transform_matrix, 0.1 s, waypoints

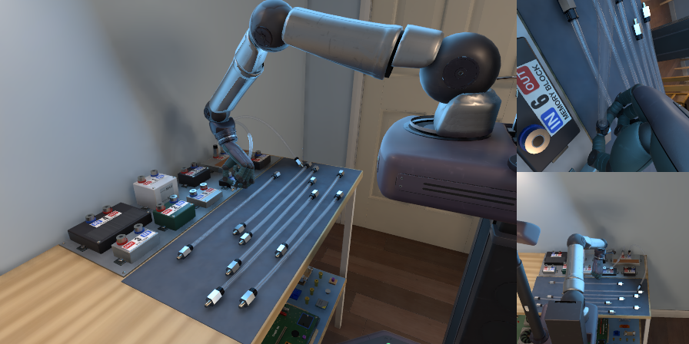R 573 -49 25, 12 41 -90, -94 -23 -24, 5, tips 20 32 108, 18 60 108, 7 44 67, -10 40 59, -21 40 54. Base. Camera 85 650 451, 46 -79 -40, -87 -49 -3
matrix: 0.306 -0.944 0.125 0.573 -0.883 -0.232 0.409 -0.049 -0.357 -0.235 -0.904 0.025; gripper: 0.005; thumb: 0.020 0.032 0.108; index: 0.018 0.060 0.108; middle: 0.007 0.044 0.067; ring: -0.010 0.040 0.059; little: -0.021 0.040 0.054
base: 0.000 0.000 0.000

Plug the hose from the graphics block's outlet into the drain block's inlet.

matrix: 0.304 -0.945 0.123 0.573 -0.886 -0.233 0.401 -0.048 -0.350 -0.231 -0.908 0.034; gripper: 0.000; thumb: 0.021 0.058 0.089; index: 0.024 0.036 0.091; middle: 0.007 0.044 0.065; ring: -0.010 0.041 0.057; little: -0.021 0.041 0.052
